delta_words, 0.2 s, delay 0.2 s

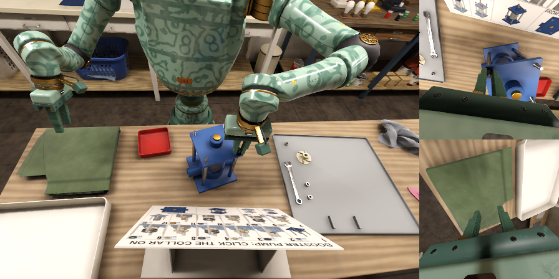R -413 489 387, -7 94 -33, 11 -33 -94, 38. L 124 467 310, 0 100 1, -100 0 2, 12. Base. Camera 660, 6 81 59, 100 -8 0

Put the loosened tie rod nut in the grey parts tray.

R right 0 L left 1 up 1 away 1 ccw 49 tipright 1 close 12 B500500500
